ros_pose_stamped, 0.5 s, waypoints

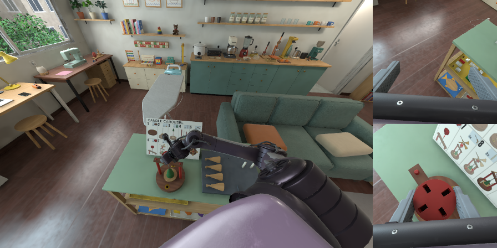R 510 -160 261, 52 14 -84, 25 -97 0, 57. L 240 398 347, 83 -2 -56, 7 -99 13, 110. Base. Head -34 43. Camera 136 -30 873, 60 -42 -69, -56 -83 1
right_pose: {position: {x: 0.5102, y: -0.1602, z: 0.2612}, orientation: {x: -0.952, y: -0.123, z: -0.279, w: 0.035}}
right_gripper: {position: 0.0572}
left_pose: {position: {x: 0.2400, y: 0.3977, z: 0.3468}, orientation: {x: 0.880, y: 0.061, z: 0.469, w: 0.042}}
left_gripper: {position: 0.1100}
base: {forward: 0.0000, left: 0.0000, turn_left: 0.000}
head: {pan: -0.596, tilt: 0.752}

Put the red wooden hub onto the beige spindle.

right_pose: {position: {x: 0.5084, y: -0.1610, z: 0.2611}, orientation: {x: -0.952, y: -0.123, z: -0.277, w: 0.035}}
right_gripper: {position: 0.0743}
left_pose: {position: {x: 0.2404, y: 0.3977, z: 0.3470}, orientation: {x: 0.880, y: 0.061, z: 0.469, w: 0.042}}
base: {forward: 0.0000, left: 0.0001, turn_left: 0.000}
head: {pan: -0.594, tilt: 0.753}
